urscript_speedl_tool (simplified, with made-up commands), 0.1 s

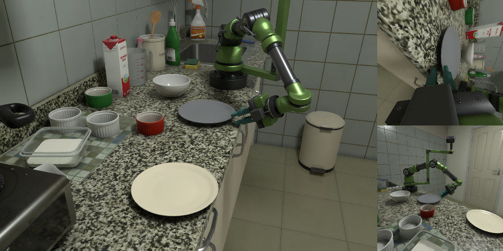R 162 448 957, -70 50 52, -40 -87 29, 18. Camera 476, 0 45 90, 100 0 0

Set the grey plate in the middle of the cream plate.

speedl(in_tool([0.004, 0.025, 0.057, 0.00, -0.04, 0.02]), a=5)
rq_move(206)
